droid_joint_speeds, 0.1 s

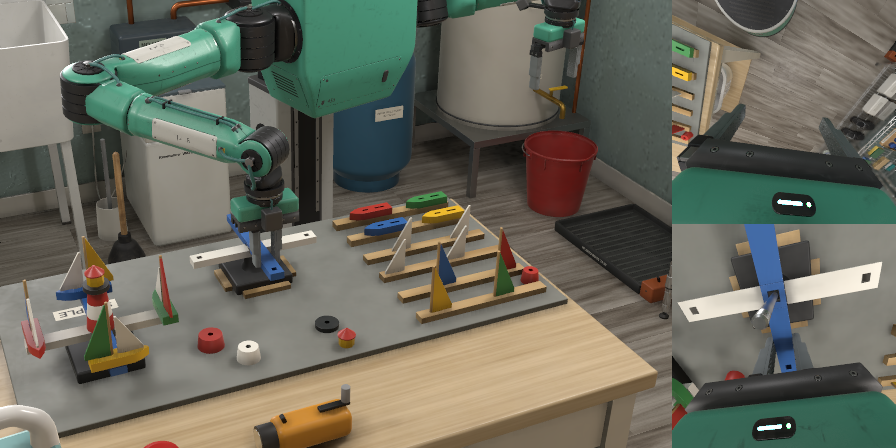R joints 87 83 -93 110 88 -85 41, 481 -497 926, 0 0 -100, 24 97 0, 25. L joints 105 58 -87 120 -75 100 -116, 470 261 1095, 0 1 -100, 0 100 1, 110. Torso joints 615. Base. Camera 1748 -1349 1833, -68 55 -48, 62 78 1

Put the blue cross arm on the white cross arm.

[0.34, -0.01, -0.43, -0.01, 0.01, 0.10, 0.01, 1.00, -0.02, 0.00, 0.01, 0.00, -0.01, 0.00, 0.00, 0.00, 0.002, 0.000, 0.000, 0.00]
